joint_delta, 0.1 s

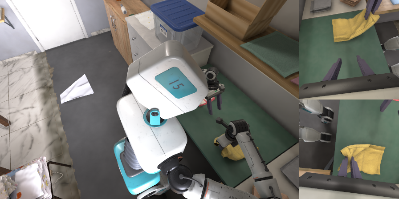R joints 93 49 -87 122 90 -92 -20, 396 -181 541, 8 0 -100, 100 4 8, 11. L joints 63 23 -51 88 79 -91 -33, 511 27 540, 2 -47 -88, -100 -4 0, 62. Torso joints 287. Base. Camera -81 -307 1452, 23 54 -81, 90 -44 -4

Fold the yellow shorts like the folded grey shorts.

R510508502521530489515495 L499500500500500501500500 B500500500
